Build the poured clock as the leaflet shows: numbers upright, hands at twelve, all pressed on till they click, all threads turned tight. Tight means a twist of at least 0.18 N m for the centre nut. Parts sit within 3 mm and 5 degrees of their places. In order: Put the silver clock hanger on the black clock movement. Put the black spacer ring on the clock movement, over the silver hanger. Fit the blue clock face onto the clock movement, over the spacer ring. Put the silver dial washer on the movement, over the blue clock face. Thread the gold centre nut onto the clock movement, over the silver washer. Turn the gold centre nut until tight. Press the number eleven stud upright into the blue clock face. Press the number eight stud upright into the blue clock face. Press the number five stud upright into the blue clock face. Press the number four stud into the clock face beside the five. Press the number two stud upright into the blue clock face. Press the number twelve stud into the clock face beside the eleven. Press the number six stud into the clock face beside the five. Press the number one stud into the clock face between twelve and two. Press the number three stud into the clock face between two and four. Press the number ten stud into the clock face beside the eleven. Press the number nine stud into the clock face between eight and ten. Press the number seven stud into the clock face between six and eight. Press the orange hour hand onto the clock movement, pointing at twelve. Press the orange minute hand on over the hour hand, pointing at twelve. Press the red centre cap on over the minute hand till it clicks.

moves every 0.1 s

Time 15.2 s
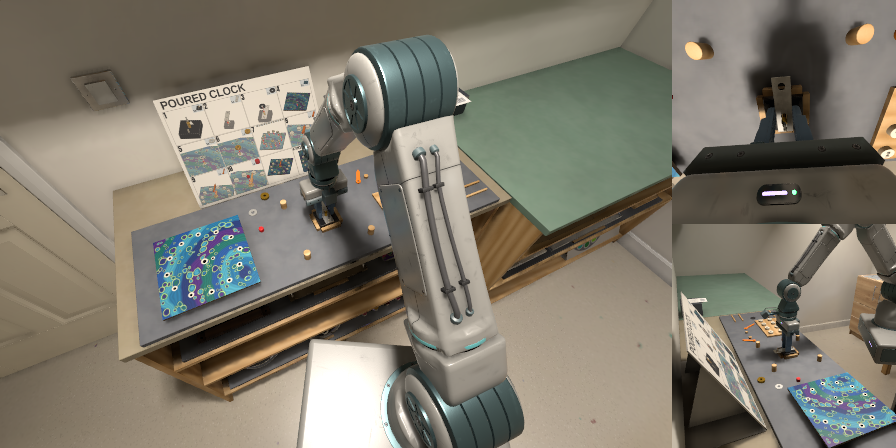C554 R496662380500600501591500542023e519542322

R500500500500500500508
R500498500
R500487500
R502475501
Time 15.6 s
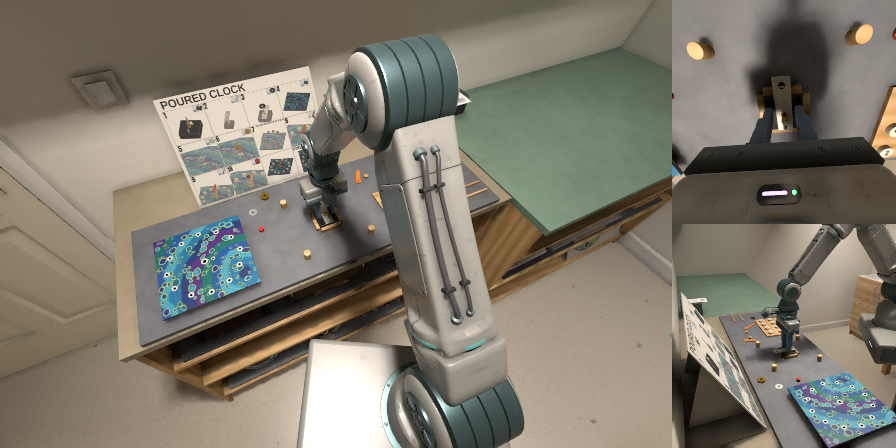C554 R496661379500600501591499542031e519541321

R510466505
R521467511
R534479517
R543492521499501500503
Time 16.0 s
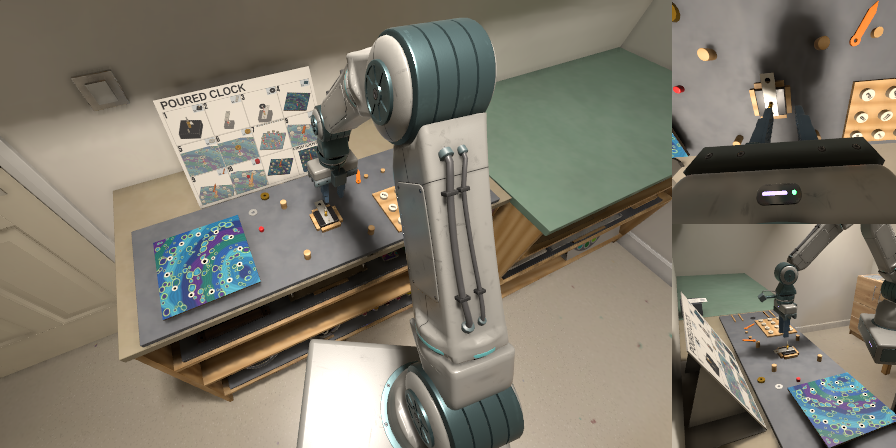C554 R504648384500600501591499542031e525536317

R548499524
R549501525
R548501524
R548500524
